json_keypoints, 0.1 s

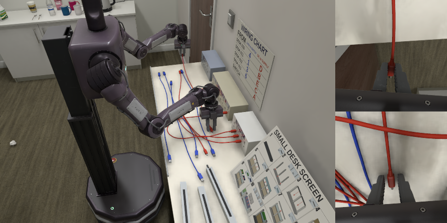R 529 -110 764, 0 -26 -97, 100 1 0, 22. L 515 615 818, 5 26 -97, -98 18 -1, 12. Base. Camera 211 -1009 1699, 8 75 -65, 99 -14 -4
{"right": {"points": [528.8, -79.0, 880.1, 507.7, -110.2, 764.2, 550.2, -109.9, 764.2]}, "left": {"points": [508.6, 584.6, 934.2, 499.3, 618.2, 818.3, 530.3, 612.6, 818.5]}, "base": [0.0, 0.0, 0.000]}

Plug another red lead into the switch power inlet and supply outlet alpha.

{"right": {"points": [528.8, -79.1, 879.5, 519.1, -110.1, 763.5, 539.1, -110.0, 763.5]}, "left": {"points": [508.8, 584.6, 934.3, 505.2, 617.1, 818.4, 524.9, 613.6, 818.5]}, "base": [-0.1, 0.0, 0.000]}
